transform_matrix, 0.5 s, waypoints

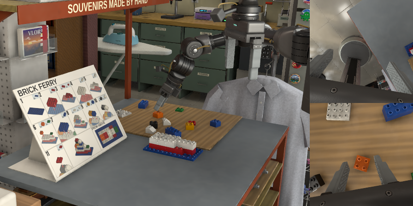R 401 -761 59, 37 -27 -89, -60 -80 -1, 51. L 457 5 398, 0 0 -100, 0 -100 0, 110. Base. Camera 992 965 639, -30 -91 -30, -95 30 3
right matrix: 0.707 -0.603 0.369 0.401 -0.539 -0.798 -0.271 -0.761 0.458 -0.007 -0.889 0.059; gripper: 0.051
left matrix: 1.000 0.000 0.000 0.457 0.000 -1.000 0.001 0.005 0.000 -0.001 -1.000 0.398; gripper: 0.110
base: 0.000 0.000 0.000

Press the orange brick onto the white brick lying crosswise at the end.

right matrix: 0.474 -0.880 0.016 0.402 -0.880 -0.474 -0.022 -0.759 0.027 -0.004 -1.000 0.059
left matrix: 1.000 0.000 -0.001 0.457 0.000 -1.000 0.001 0.005 -0.001 -0.001 -1.000 0.397
